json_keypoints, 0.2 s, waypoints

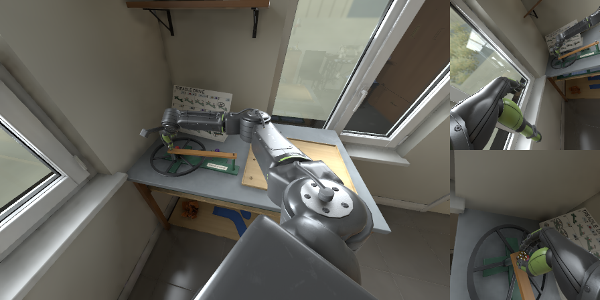R 649 -295 144, 3 -2 -100, 99 -16 3, 16, tips 16 32 124, 24 62 125, 6 63 125, -10 43 56, -22 42 51. L 207 271 499, 24 -11 -97, -87 43 -26, 96, tips 15 12 123, 21 -106 124, 4 -106 125, -13 -107 122, -28 -104 102. Base. Head -48 42. Camera 78 -61 618, 50 -55 -67, -74 -67 0
{"right": {"points": [646.0, -292.1, 264.2, 631.9, -291.8, 143.7, 667.0, -297.6, 144.9], "thumb": [15.7, 31.8, 124.4], "index": [24.1, 62.0, 125.1], "middle": [5.9, 62.7, 125.1], "ring": [-10.1, 43.2, 55.6], "little": [-22.0, 41.9, 51.2]}, "left": {"points": [178.8, 284.4, 615.0, 156.8, 296.4, 484.1, 257.2, 246.6, 514.0], "thumb": [15.1, 12.0, 123.1], "index": [21.1, -105.7, 124.2], "middle": [4.0, -106.2, 125.3], "ring": [-12.6, -106.9, 121.5], "little": [-28.2, -104.4, 102.2]}, "base": [0.0, 0.0, 0.000], "head": [-0.836, 0.734]}

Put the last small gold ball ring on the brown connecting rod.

{"right": {"points": [644.9, -290.9, 261.9, 638.3, -291.8, 141.7, 658.7, -295.2, 142.4], "thumb": [16.0, 43.3, 121.2], "index": [22.9, 55.8, 123.2], "middle": [5.9, 57.0, 123.0], "ring": [-10.4, 42.7, 55.8], "little": [-21.4, 41.2, 51.4]}, "base": [0.1, 0.0, 0.000]}
